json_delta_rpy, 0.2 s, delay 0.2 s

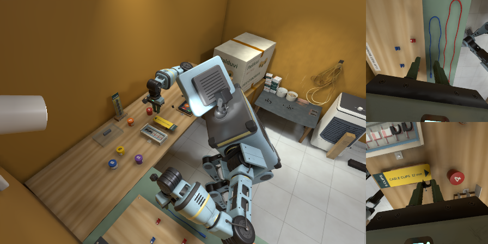R 531 -243 900, 0 0 -100, 82 -57 0, 22. L 431 421 962, 1 0 -100, -79 -61 0, 34. Base. Camera 412 768 1827, -5 -70 -72, -100 4 3

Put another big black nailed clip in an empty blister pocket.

{"right": {"position": {"x": 7.2, "y": 51.7, "z": -2.0}, "rotation": {"roll": -0.4, "pitch": 0.2, "yaw": -0.8}, "grip": 0.16}}
